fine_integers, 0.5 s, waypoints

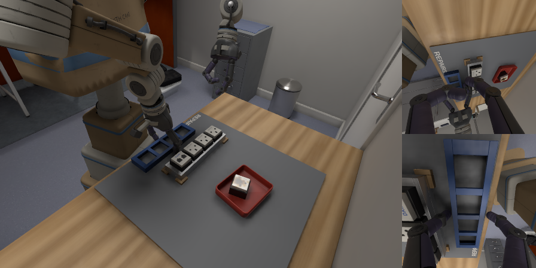R 328 -153 25, 5 20 -98, -96 27 1, 67, tips 0 -42 146, 0 42 146. L 422 25 140, 9 -48 -87, 94 -26 24, 0, tips 0 0 146, 0 -12 108. Base. Camera 585 -581 497, -25 71 -66, 93 37 6
32751,-15313,2498,-17903,23714,1955,6744,0,-4223,14590,0,4180,14638,42245,2547,13975,21692,15523,-2919,0,0,10,14601,0,-1153,10815,0,0,0

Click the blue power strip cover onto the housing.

32779,-15321,2536,-17889,23704,1952,4962,0,-3269,14594,0,3257,14641,42316,2612,13920,21698,15496,-2851,0,0,-14,14588,0,-1161,10842,13,2,3
